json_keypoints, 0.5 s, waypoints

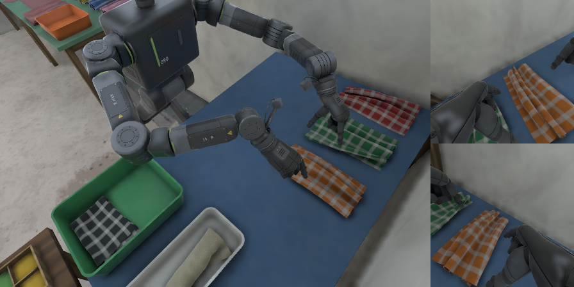R 628 -57 92, -1 24 -97, 100 0 -1, 69, tips 15 -10 123, 15 104 124, 7 44 74, -10 40 66, -22 39 60. L 655 127 91, -3 -25 -97, -100 9 1, 69, tips 15 10 123, 15 -104 124, 6 -43 74, -10 -40 66, -21 -39 60. Base. Camera 778 -454 740, -48 39 -79, 74 66 -12
{"right": {"points": [628.9, -86.3, 208.6, 583.7, -57.3, 92.4, 672.7, -56.9, 92.0], "thumb": [15.0, -10.2, 123.4], "index": [15.0, 104.0, 124.2], "middle": [6.6, 43.6, 74.0], "ring": [-9.6, 40.2, 65.7], "little": [-21.6, 38.8, 59.5]}, "left": {"points": [658.0, 157.2, 206.9, 610.3, 130.8, 91.1, 698.9, 122.7, 90.6], "thumb": [15.0, 10.3, 123.3], "index": [14.9, -104.3, 124.1], "middle": [6.2, -43.1, 73.9], "ring": [-10.2, -40.5, 66.2], "little": [-21.4, -38.9, 59.9]}, "base": [0.0, 0.0, 0.000]}

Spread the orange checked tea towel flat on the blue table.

{"right": {"points": [654.5, -47.5, 174.5, 609.3, -5.3, 62.5, 698.0, -5.1, 61.9], "thumb": [15.0, -10.4, 123.3], "index": [15.1, 104.1, 124.5], "middle": [6.5, 43.6, 73.7], "ring": [-9.6, 39.5, 65.1], "little": [-21.5, 38.8, 59.6]}, "left": {"points": [712.0, 133.6, 173.3, 664.0, 100.8, 59.3, 752.1, 93.2, 58.8], "thumb": [15.1, 9.9, 123.2], "index": [14.9, -103.9, 123.7], "middle": [6.2, -43.1, 74.0], "ring": [-10.2, -40.5, 66.3], "little": [-21.2, -38.9, 60.0]}, "base": [0.0, -0.1, 0.000]}
